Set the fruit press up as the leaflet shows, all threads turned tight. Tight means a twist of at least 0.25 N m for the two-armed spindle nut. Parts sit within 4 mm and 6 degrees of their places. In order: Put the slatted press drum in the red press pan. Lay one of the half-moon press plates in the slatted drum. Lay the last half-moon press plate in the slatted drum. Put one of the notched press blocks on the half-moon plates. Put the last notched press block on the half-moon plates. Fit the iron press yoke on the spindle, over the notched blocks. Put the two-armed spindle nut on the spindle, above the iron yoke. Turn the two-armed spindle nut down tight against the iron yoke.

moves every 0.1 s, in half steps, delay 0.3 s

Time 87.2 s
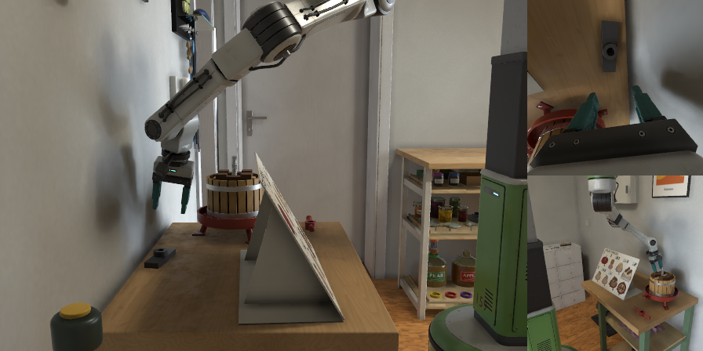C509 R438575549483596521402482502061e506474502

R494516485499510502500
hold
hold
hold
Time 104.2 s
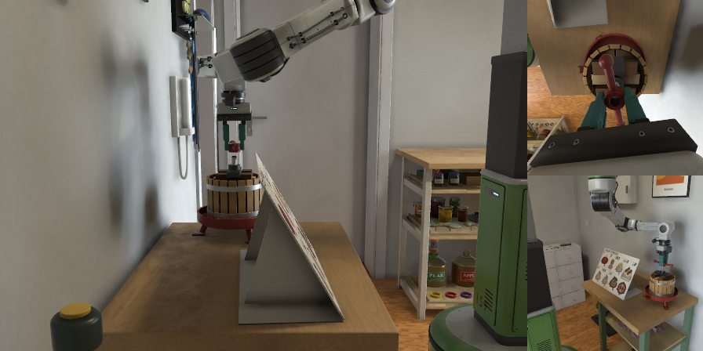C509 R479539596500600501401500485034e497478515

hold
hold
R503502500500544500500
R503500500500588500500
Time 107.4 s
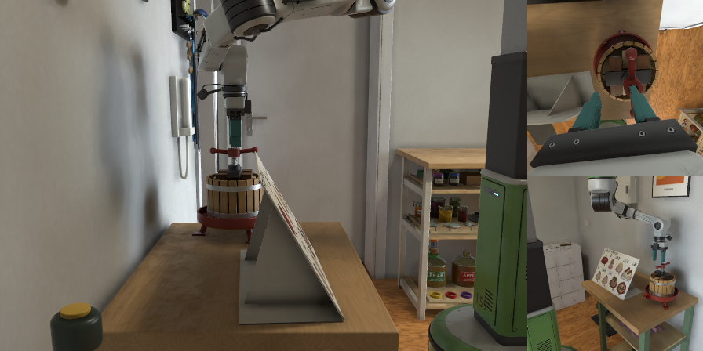C509 R480534584500600501488499599042e494454505

R465538508
R452518518
R448506538
R454502563e458504564
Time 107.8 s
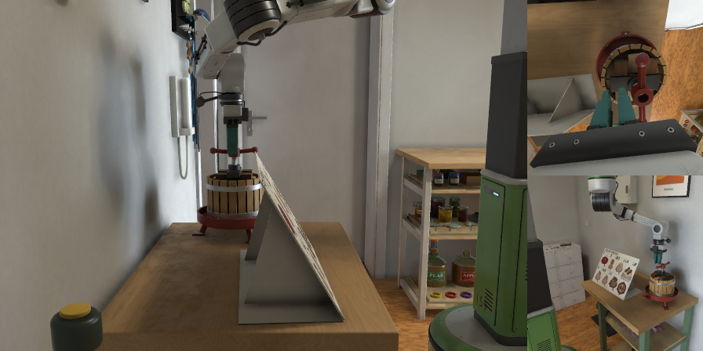C509 R477540584500600501488499599013e495457506

R485500585
R518500595
R562502573
R588500541
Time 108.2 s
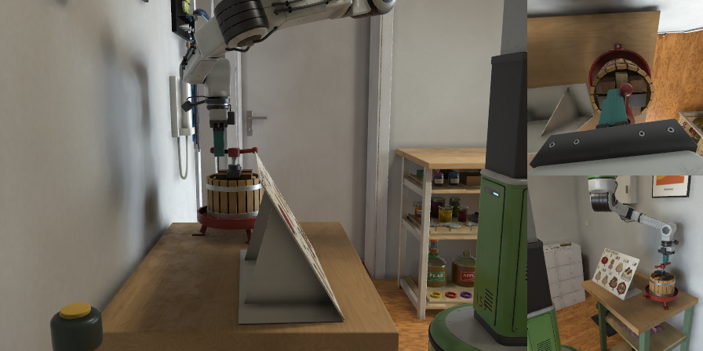C509 R467542594500600501488499599000e489459515

R596500493e507504488
R585500453500500500500
R550502417
R511502404
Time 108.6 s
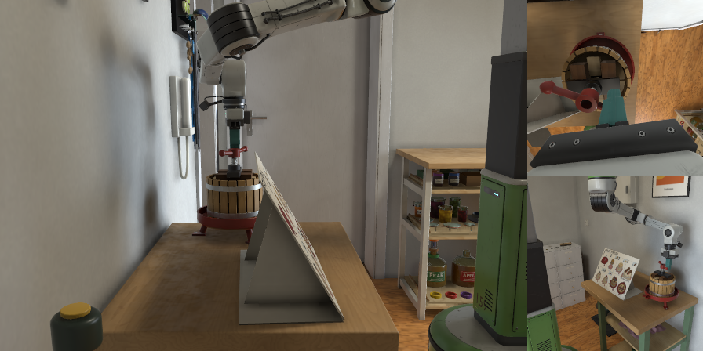C509 R481542607500600501488499599000e484463526

R464502411
R427500438
R404500481
R405502525
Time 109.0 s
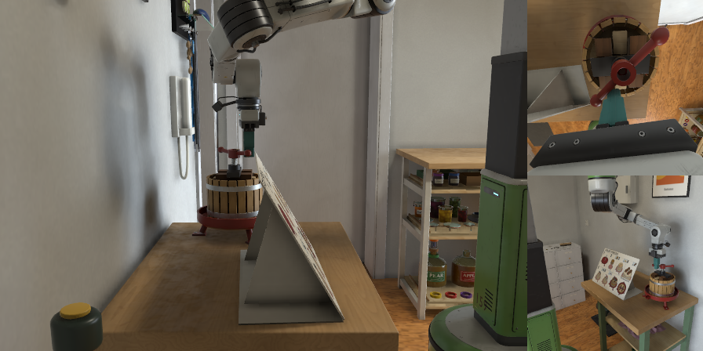C509 R487543588500600501488499599000e493459509

R430502567
R467500592e452508585
R514500594e460508578
R556502580
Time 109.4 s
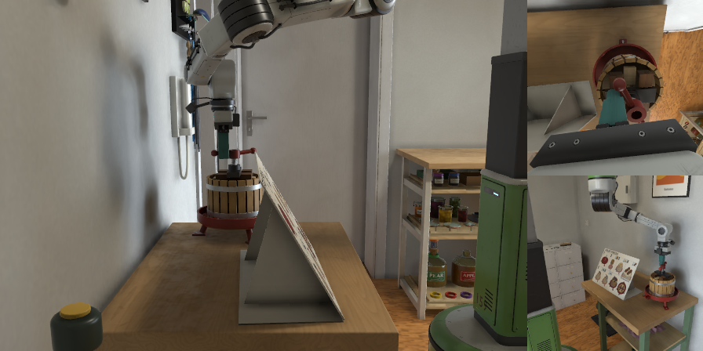C509 R469543591501600500488500599000e489459515

R587502542
R598500500
R585500453
R554500421e535486425
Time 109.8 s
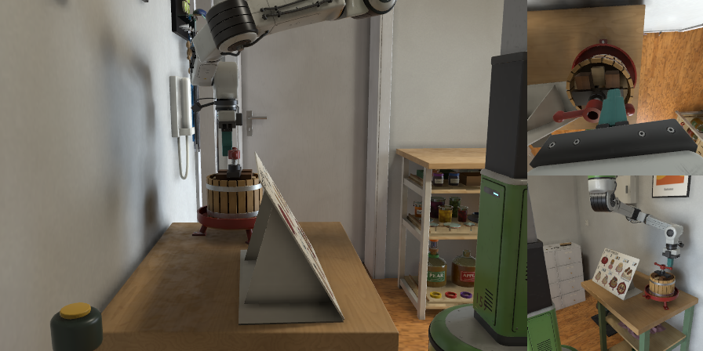C509 R475543606500600500488500599000e483461526

R510502405
R471502409
R431502436
R406500473
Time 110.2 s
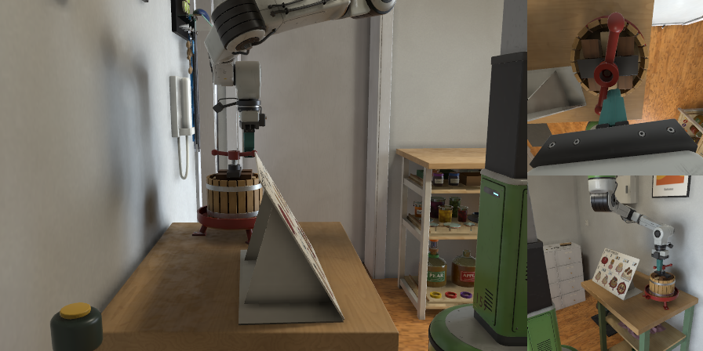C509 R489544593499600501488499599000e490460514

R405500521
R424500562
R465502590e452510585
R507502596
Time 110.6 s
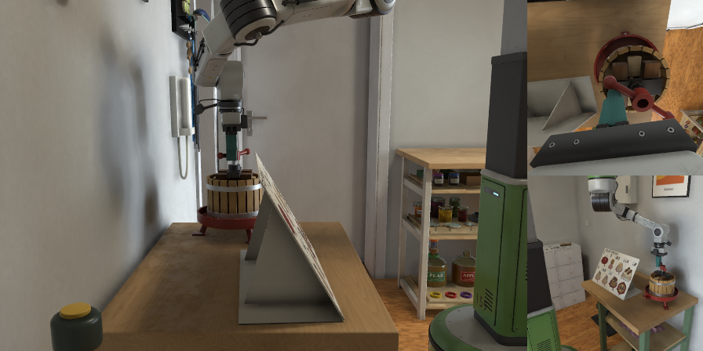C509 R475544585500600501488499599000e493457508

R546502579
R568500550
R567500519
R557500500
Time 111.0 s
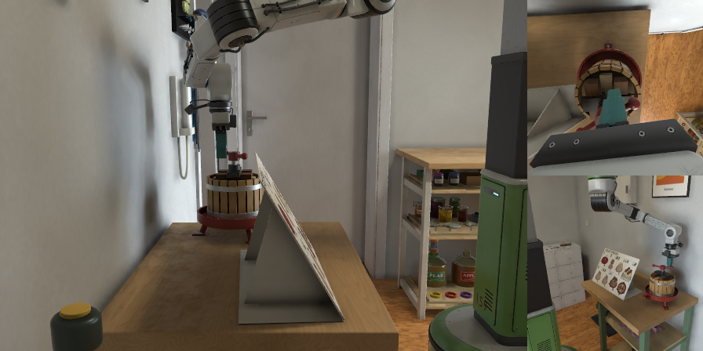C509 R472545605500600500488500599000e483460527

R533500494
hold
hold
hold
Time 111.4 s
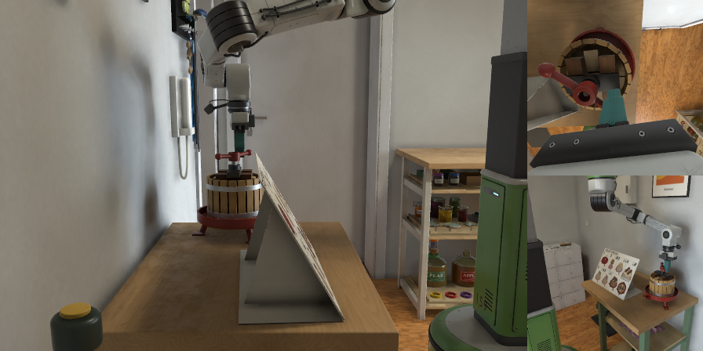C509 R483545607500600501488499599000e483461528

hold
hold
R498500499
hold
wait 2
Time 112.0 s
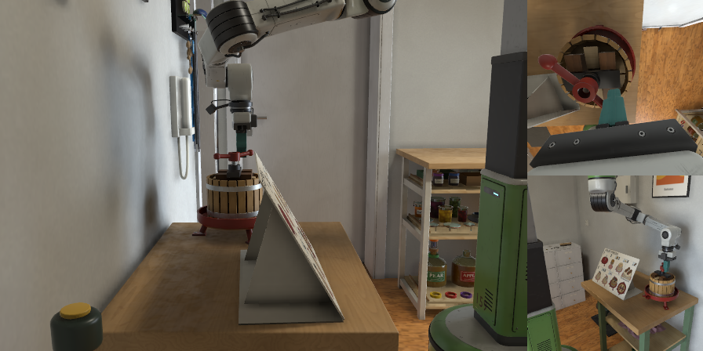C509 R483545607500600501488499599000e483462527

R523498485
R541500466e512492469
R539500439
R523502421
R491502413
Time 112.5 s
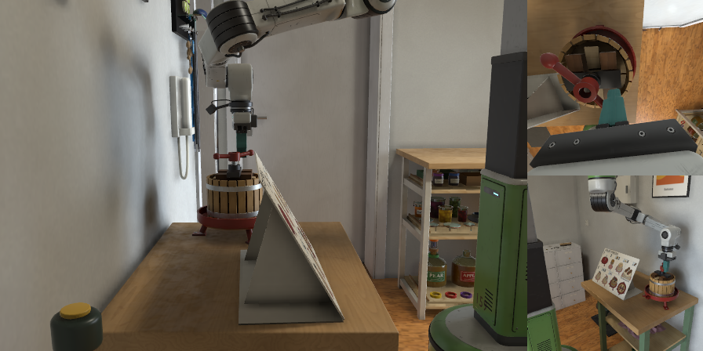C509 R486545604500600501488499599000e485461524

R449500423
R420500453
R407500491
R414502536
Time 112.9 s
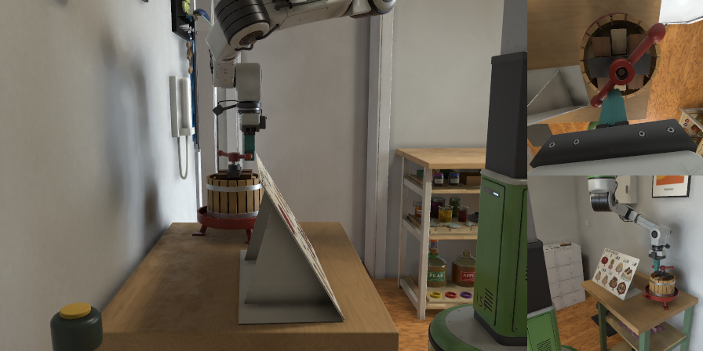C509 R487545588499600501488499599000e492457509

R436502572e455508574
R478502590e455510584
R514500594e464512576
R560500572
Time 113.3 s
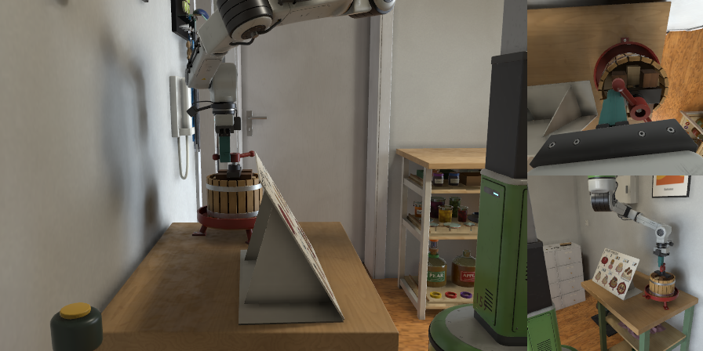C509 R469545589500600501488499599000e487457517

R587500542
R593500496
R585502456
R553502422e531486430
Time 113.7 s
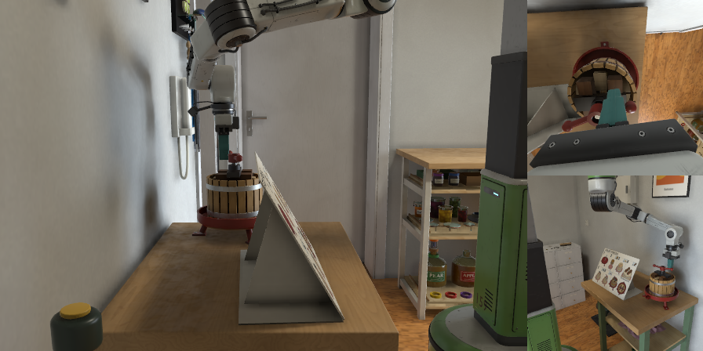C509 R475546606500600500488500599000e482460528

R516500407
R474500412
R436502430
R412502469
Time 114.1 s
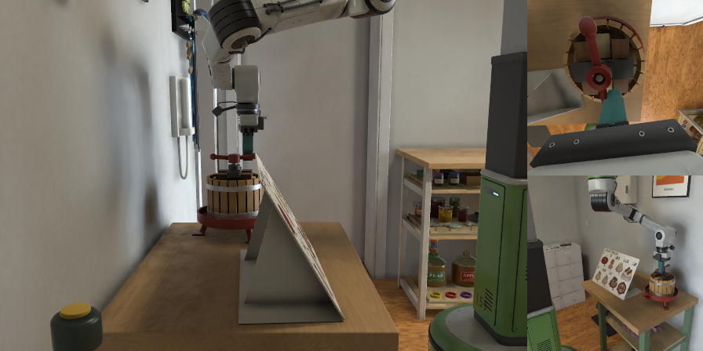C509 R489546596499600501488499599000e488457515

R406502511
R423500553
R452500582e456510580
R495500594e459510582
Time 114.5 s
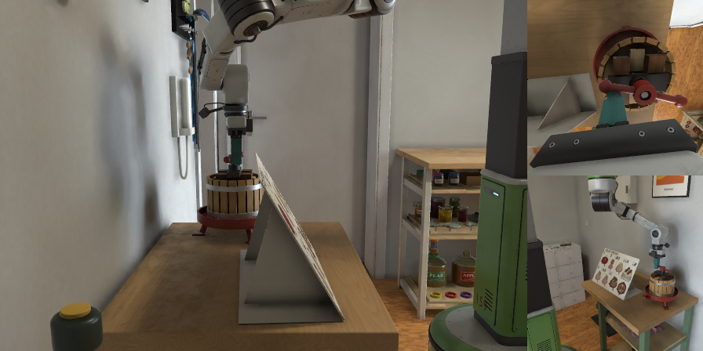C509 R476546585500600501488499599000e490455512

R535500587
R573502559
R593502525
R593502478
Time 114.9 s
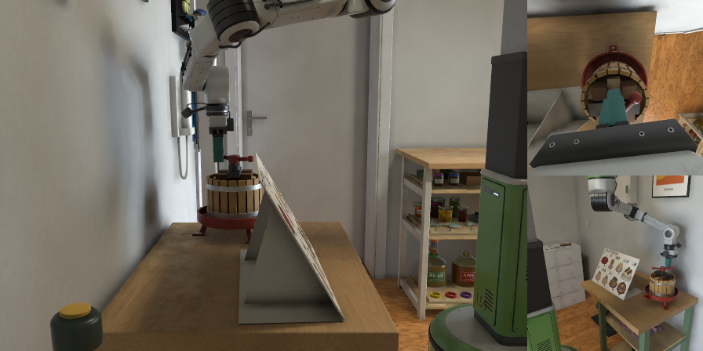C509 R469547601500600500488500599000e482458527

R574500441e523492446
R540500422e529480433
R511500424
R485500436
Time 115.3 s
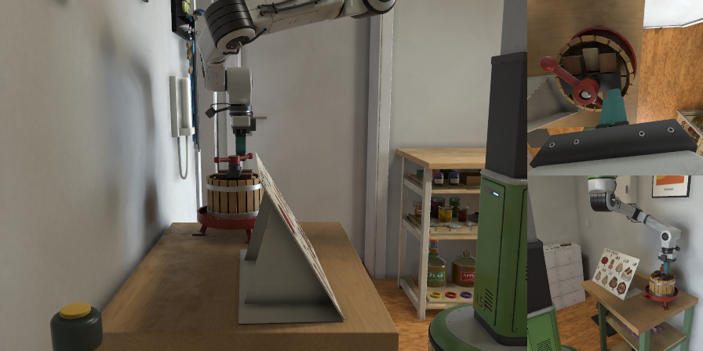C509 R485547605499600501488499599000e483459527

R472500452
R471500469
R477500481
R482500490
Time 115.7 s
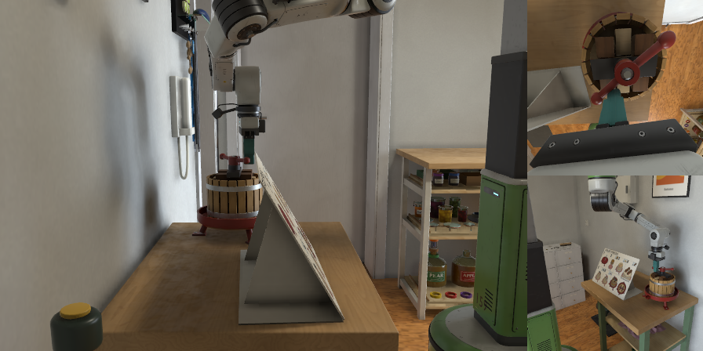C509 R488547588500600501488499599000e490455512

R485500496
hold
hold
hold
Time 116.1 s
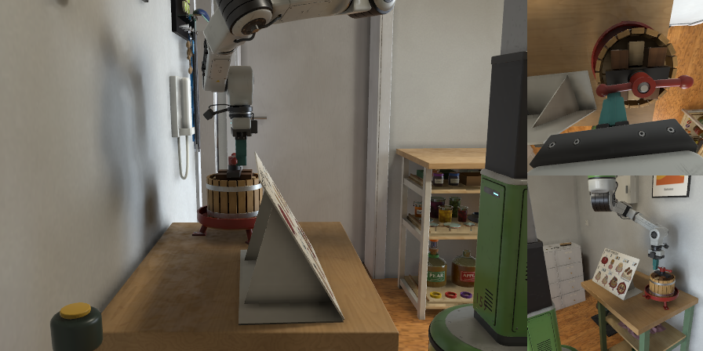C509 R483548585500600501488499599000e491454510

R494500501
R493500499
hold
R491500498
hold
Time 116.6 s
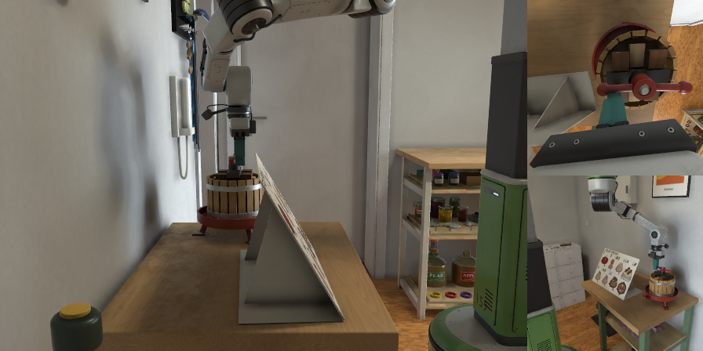C509 R483548585500600501488499599000e491454510

hold
hold
R503492503
R511482506
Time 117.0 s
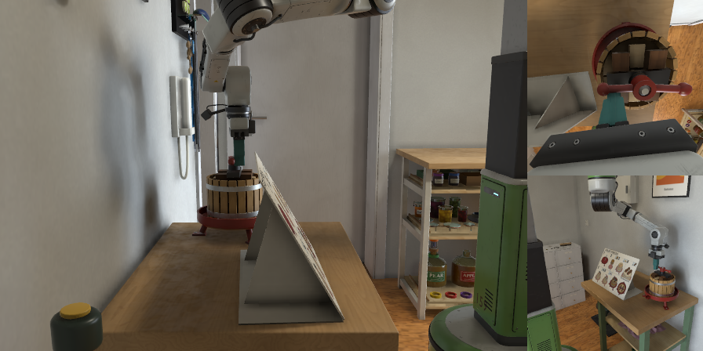C509 R483548585501600501488499599000e491454510

R512458507
R508436509500500503540
R508422525501500508540
R511420547504500514540
